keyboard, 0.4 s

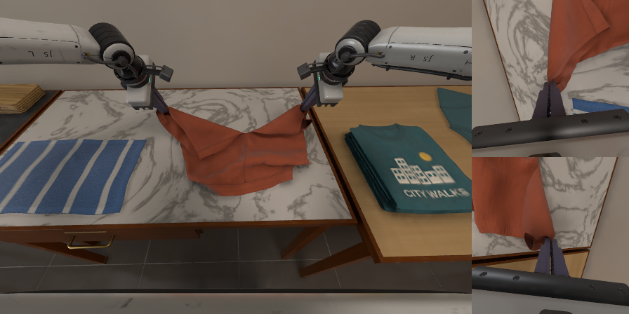R 236 374 514, -1 89 45, -2 -45 89, 4. L -244 373 503, -2 89 46, 2 46 -89, 3. Base. Head 0 52. Camera 683, 0 79 62, 100 0 0

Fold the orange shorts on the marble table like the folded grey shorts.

R> a1 f43 w35 i2 x2 L> f42 w35 i2 z3
